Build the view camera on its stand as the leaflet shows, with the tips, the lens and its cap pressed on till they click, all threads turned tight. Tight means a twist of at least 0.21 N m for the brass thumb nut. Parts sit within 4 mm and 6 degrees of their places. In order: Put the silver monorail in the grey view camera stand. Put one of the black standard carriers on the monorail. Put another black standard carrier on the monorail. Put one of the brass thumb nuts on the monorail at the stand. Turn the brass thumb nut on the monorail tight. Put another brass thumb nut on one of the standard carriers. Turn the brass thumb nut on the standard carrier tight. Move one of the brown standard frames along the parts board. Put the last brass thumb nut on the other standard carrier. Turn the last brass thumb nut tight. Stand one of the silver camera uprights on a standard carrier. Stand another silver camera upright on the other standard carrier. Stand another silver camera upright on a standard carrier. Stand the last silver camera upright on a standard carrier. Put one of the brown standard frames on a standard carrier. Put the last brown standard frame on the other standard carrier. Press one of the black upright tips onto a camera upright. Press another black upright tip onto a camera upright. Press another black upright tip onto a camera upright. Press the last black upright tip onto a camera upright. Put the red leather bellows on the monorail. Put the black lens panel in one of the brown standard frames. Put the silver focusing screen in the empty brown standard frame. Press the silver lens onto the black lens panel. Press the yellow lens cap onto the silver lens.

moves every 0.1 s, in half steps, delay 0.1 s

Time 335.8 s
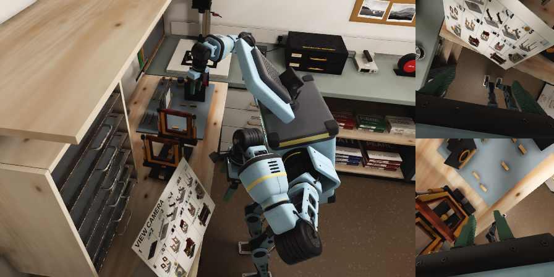C542 R490716579488599502564506576036e552678628 L520705418474596499495500600110e566682355

R498504602496530498500
R498504602498530498500
R500504604498530496500
R500504604498528496500
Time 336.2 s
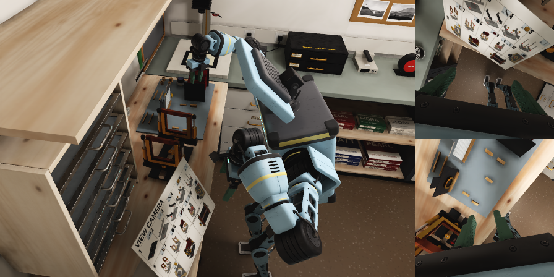C542 R490717605491600501582507557036e561689635 L520705418474596499495500600110e566682355

R498504604498528498500
R498506604498530498500
R500508604498530496500
R500508604500530496500
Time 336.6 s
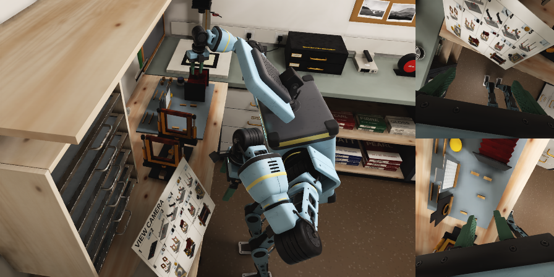C542 R490718628494600500593506537036e564693637 L520705418474596499495500600110e566682355

R498510602500532498500
R498512602498534498500
R498514602498534496500
R496516602500534496500e473482488
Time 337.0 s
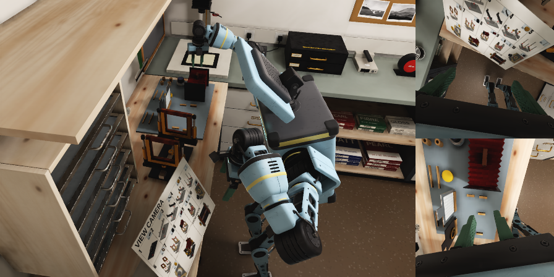C542 R491721650497600499599503513036e562693636 L520705418474596499495500600110e566682355

R496522600502532496500e465478485
R497534592502528498500
R496550580502522498500
R496566548502512500500
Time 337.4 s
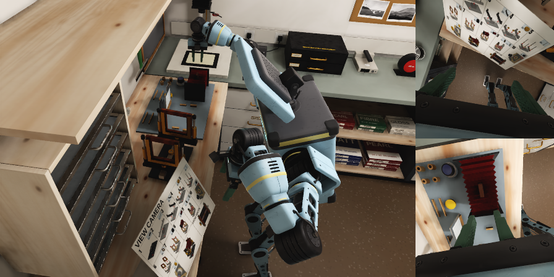C542 R491726669499600498600501492036e556690634 L520705418474596499495500600110e566682355

R495578516
R498572502
R498554498
R498528498
